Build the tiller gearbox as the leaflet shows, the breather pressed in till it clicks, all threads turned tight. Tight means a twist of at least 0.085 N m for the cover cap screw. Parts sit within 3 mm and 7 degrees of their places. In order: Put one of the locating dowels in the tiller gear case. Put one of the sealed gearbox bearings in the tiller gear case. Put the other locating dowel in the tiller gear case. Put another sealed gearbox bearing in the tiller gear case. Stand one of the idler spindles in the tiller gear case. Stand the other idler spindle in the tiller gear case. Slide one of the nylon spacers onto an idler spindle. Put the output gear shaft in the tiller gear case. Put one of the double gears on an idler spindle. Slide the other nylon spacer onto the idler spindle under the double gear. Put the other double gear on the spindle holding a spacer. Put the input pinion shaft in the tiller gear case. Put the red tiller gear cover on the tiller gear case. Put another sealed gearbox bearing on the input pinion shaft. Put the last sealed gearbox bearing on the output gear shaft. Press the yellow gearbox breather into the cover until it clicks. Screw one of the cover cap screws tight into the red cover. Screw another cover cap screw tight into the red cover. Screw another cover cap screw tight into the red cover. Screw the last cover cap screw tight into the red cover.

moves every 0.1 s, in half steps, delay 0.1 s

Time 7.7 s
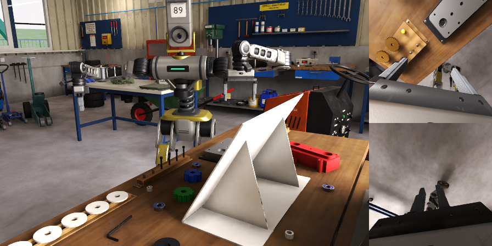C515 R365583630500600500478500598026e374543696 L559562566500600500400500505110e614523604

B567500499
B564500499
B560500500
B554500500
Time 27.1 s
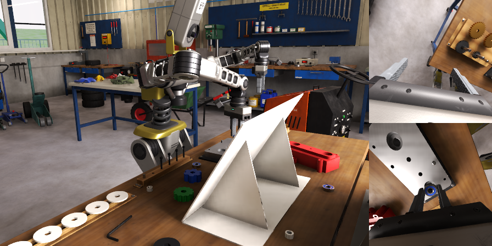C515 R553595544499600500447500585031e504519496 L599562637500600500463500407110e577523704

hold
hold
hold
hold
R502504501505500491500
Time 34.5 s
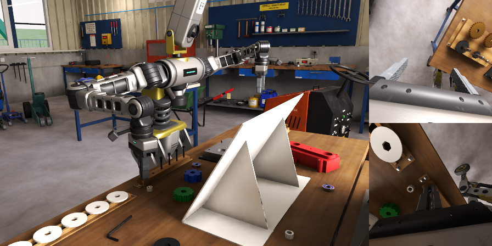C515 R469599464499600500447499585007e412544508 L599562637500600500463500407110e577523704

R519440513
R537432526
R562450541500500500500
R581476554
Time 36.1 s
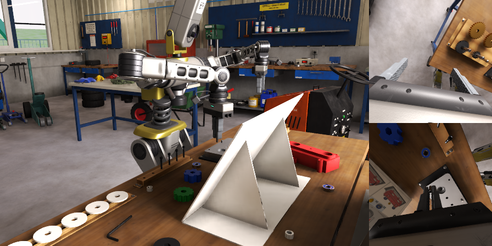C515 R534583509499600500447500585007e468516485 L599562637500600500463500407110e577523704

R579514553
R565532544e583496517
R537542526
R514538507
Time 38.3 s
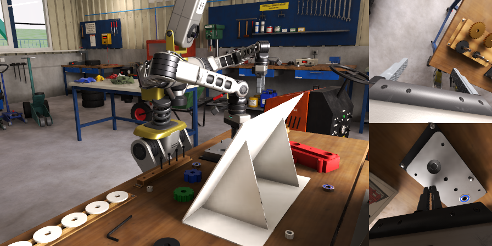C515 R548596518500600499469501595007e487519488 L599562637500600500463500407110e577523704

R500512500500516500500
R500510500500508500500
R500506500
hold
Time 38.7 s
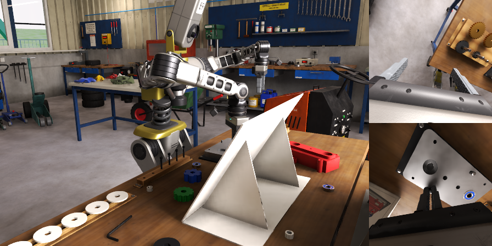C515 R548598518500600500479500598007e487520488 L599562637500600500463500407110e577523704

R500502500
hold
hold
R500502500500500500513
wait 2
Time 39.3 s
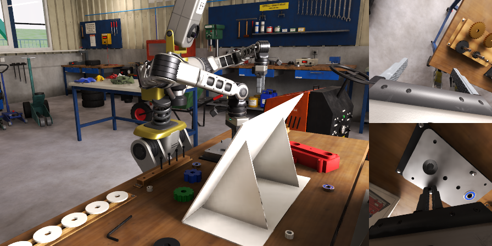C515 R548599518500600500478500598020e487520488 L599562637500600500463500407110e577523704

hold
R500492500
R500480500
R500458500500500500532
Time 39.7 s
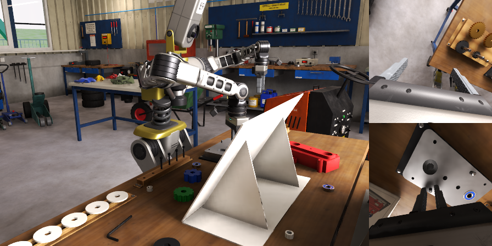C515 R548597518500600500478500598020e487519488 L599562637500600500463500407110e577523704

R500434500e487470502
R500422500e482464502
R500426500e486468504
R500440500e490474505
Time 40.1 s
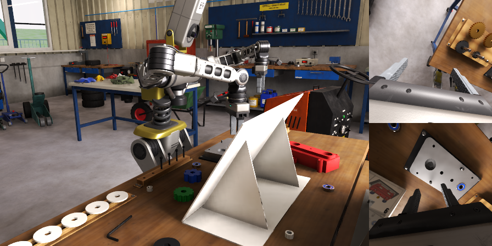C515 R548582518500600500478500598052e484513489 L599562637500600500463500407110e577523704

R500458500
R500474500
R500488500
R500496500
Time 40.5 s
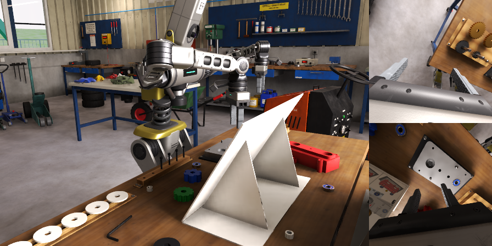C515 R548575518500600500478500598052e483510489 L599562637500600500463500407110e577523704

hold
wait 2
B500500501
B500500506
B500500513
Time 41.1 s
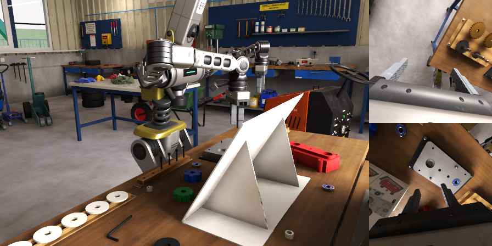C515 R549575519500600500478500597052e484510489 L598562638500600500463500407110e577523705

B500500520
B500500527
R502500501 L499500502 B500500534
B500500540
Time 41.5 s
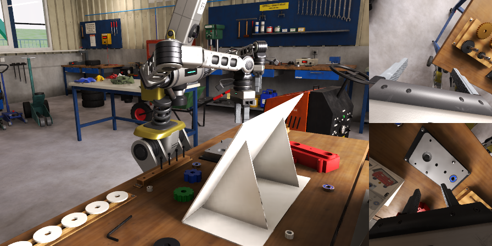C515 R556575524500600500470500595052e493510490 L596562646500600500471500404110e569523712

B500500546
B500500551
B500500557
B500500562
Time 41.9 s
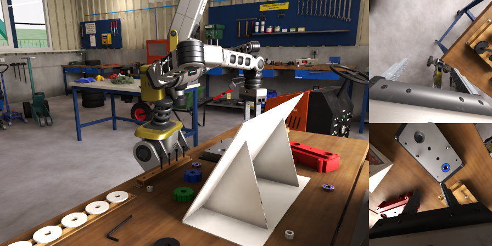C515 R568575536500600500456500590052e512510492 L589562663500600500485500401110e553524724

L499500502 B500500567
B500500571
B500500574
B500500577
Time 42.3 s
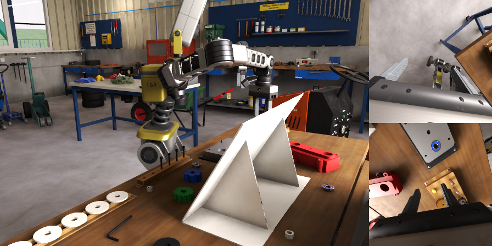C515 R583575555500600499438500579052e536510501 L576562684500600500506500400110e528524735

B500500580
B500500583
R501500503 B500500584
B500500585
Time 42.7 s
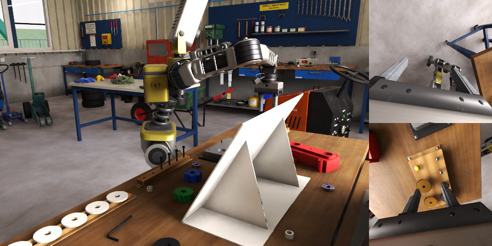C515 R594575581500600499421500561052e562510517 L556562704500600500531499405110e496524742

B500500585
B500500585
B500500585
B500500583
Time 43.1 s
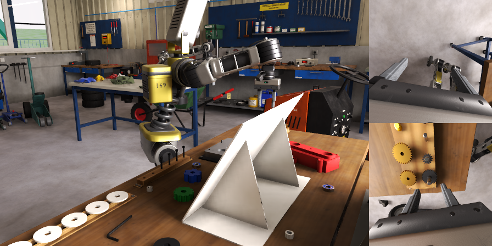C515 R598575610500600499408500539052e584510540 L530562719500600500554499416110e463524741

B500500581
B500500579
B500500576
R501498498 B500500572
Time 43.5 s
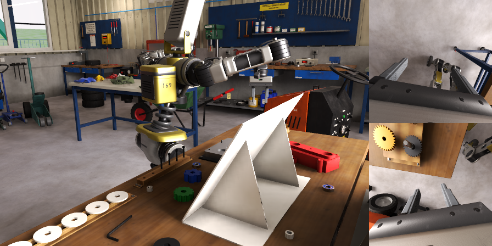C515 R595575637500600499401500516052e598510565 L503562727501600500572499431110e433524732

B500500568
B500500564
B500500560
B500500554
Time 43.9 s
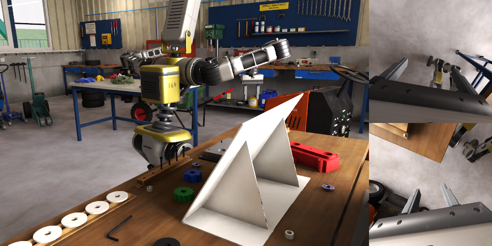C515 R588575657500600499400500497052e605510588 L481562728501600500584499446110e411524720

B500500548
B500500542
L502500501 B500500536
R501500498 B500500530
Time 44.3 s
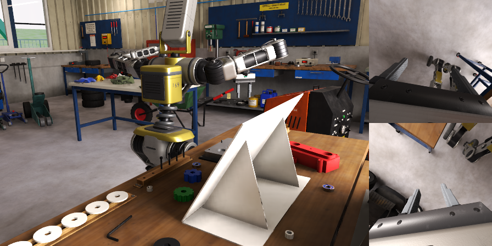C515 R582575670501600500401500484052e607510604 L466562727501600500591499458110e397524709

B500500523
B500500516
R501500498 L503500499 B500500509
hold
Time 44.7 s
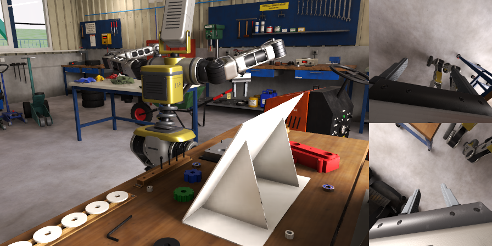C515 R578575675501600500402500479052e607510610 L460562726501600500593500462110e392523705

hold
hold
hold
B499500500
B496500500
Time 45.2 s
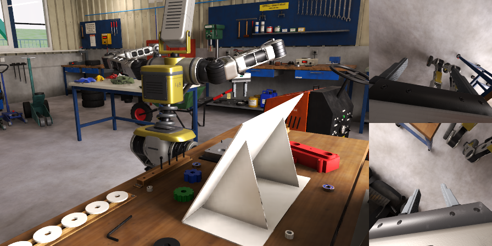C515 R578575675500600500402500479052e607510610 L460562726500600500593500462110e393523705

B490500499
B483500499
B477500498
B472500498
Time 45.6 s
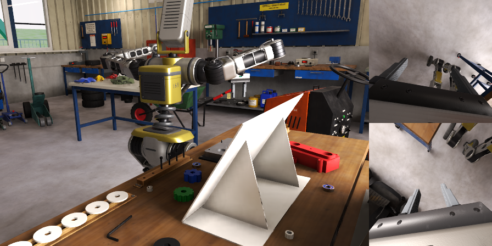C515 R575575669500600500402500479052e604510604 L457562720500600500593500462110e389523700

B466500498
B461500497
B456500496
B451500496
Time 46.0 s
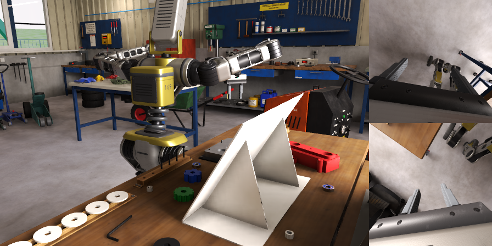C515 R567575655500600500402500480052e595510589 L449562707500600500592500461110e381523687

B446500496
B443500496
B439501496
B436501495
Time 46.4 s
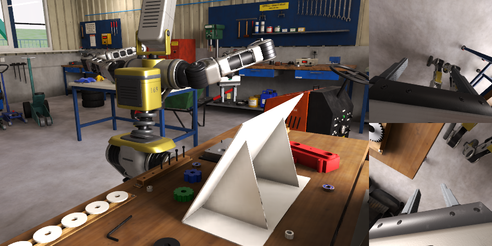C515 R554575633500600500402500481052e581510567 L437562687500600500592500460110e369523668

B433500495
B430500495
B428500495
B427501494
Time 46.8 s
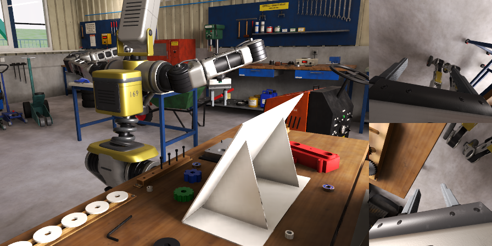C515 R538575607500600500402500483052e564510541 L422562662500600500591500459110e353523644

B426501494
B426500494
B426500495
B426500495
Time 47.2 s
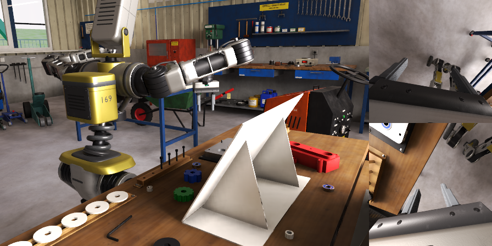C515 R520575579500600500401500484052e545510512 L405562637500600500590500457110e336523620

B427500495
B429500494
B431501494
B433501495
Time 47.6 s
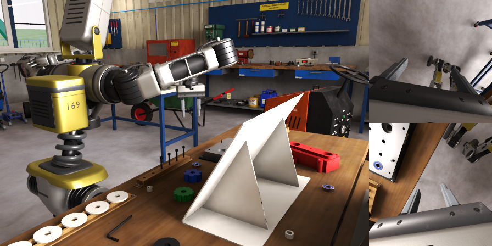C515 R503575553500600500401500486052e527510486 L389562612500600500590500456110e320523596

B436500496
B440500496
B444500496
B448500496
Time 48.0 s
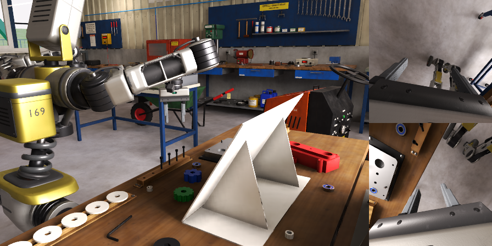C515 R488575531500600500401500487052e511510463 L374562591500600500589500454110e305523577

B453500496
B458500496
B462500497
B467500498
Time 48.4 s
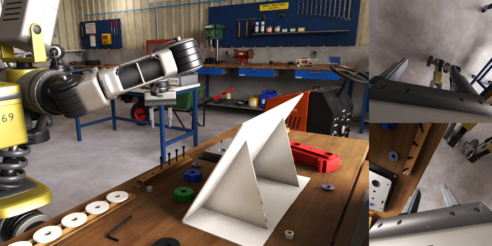C515 R477575515500600500401500488052e499510447 L364562577500600500589500453110e295523563

B473501498
B480500498
B486500499
B492500500
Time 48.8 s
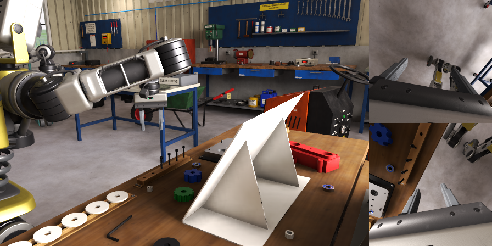C515 R471575507501600500401500489052e493510439 L358562569500600500588500453110e289523556

hold
hold
hold
hold
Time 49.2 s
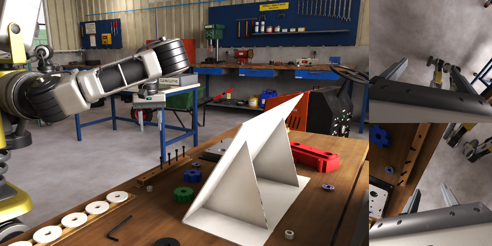C515 R471575506500600500401500489052e493510439 L358562569500600500588500453110e289523555

hold
R504502482500502500500
R510502461502504501500
R516504431504508499500
R522504408504510499500
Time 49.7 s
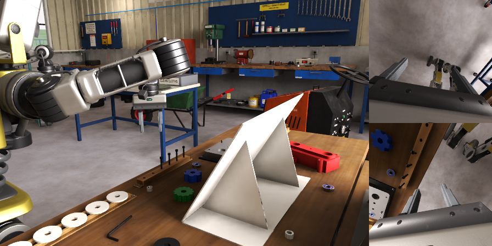C515 R473576498501600501400501492052e494512429 L358562569500600500588500453110e289523555

R524506396504510499500
R525506394504510501500
R525506394504512501500
R526506392504512499500
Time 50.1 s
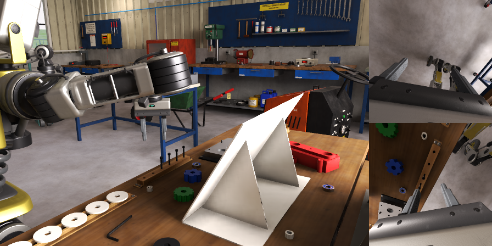C515 R477577479500600505400500499052e491522402 L358562569500600500588499453110e289523555

R526506392503510499500
R526506392502510501500
R527506395504512501500
R527506395504512499500e411586417
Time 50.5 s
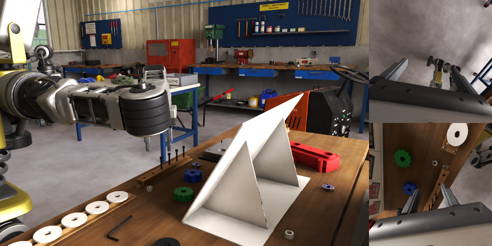C515 R483578456501600508400500507052e477538378 L358562569500600500588499453110e289523555

R523506394503510499500e406576430
R521508393503510499500e399546437
R516508389503512499500e392516440
R508506388503512499500e386494445
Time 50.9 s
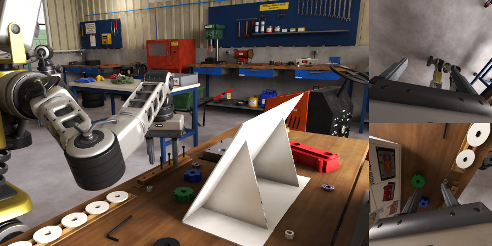C515 R487580433502599512401500516052e454549363 L358562569500600500588500453110e289523555

R502504388503512499500e385472453
R501504390503512499500e391474466
R503504391504510499500
R507506390504510499500
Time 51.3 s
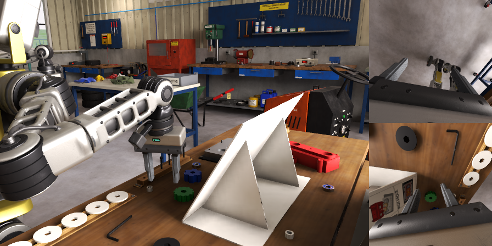C515 R488581410504599515403500524052e431546356 L358562569500600500588500453110e289523555

R514506390503512499500
R521506393503512499500e462506499
R532506397503512497500e485506501
R541506402505512498500e502502501
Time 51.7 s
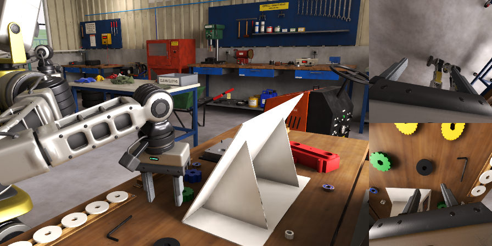C515 R492582386506598518405500532052e422547355 L358562569500600500588500453110e289524555

R559506413504512499500e530496500
R577508426503512499500e557492501
R594508440503512497500e575492505
R602506451503512497500e587490512
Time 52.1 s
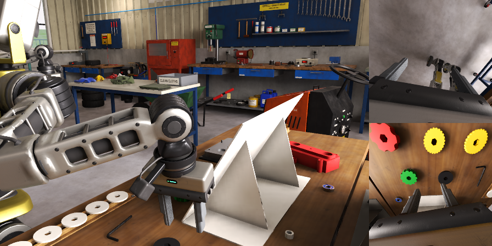C515 R505583368509597521409499541052e432546356 L358562569500600500588500453110e289523555

R605506461503512497500
R608506470503512497500
R607506498501512496500
R605506527501512496500
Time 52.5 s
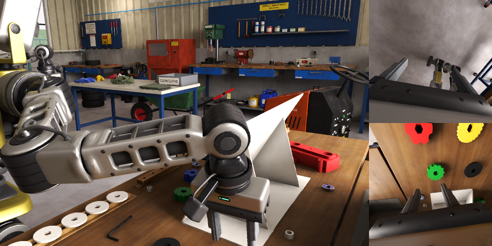C515 R527585360512596524413499549052e452542361 L358562569501600500588500453110e289523555

R599504556503512497500e582488544
R587506573503512497500e564494542
R564522576501510496500e542500530
R539538563501508496500
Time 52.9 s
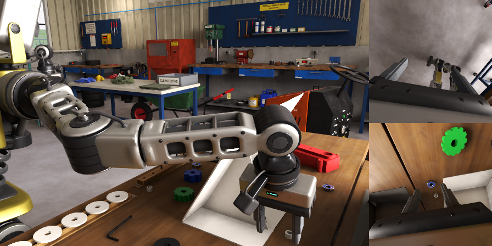C515 R546586372516595525417500556052e467540369 L358562569500600500588500453110e289523555

R520544539
R507540515
R502526505
R499514502
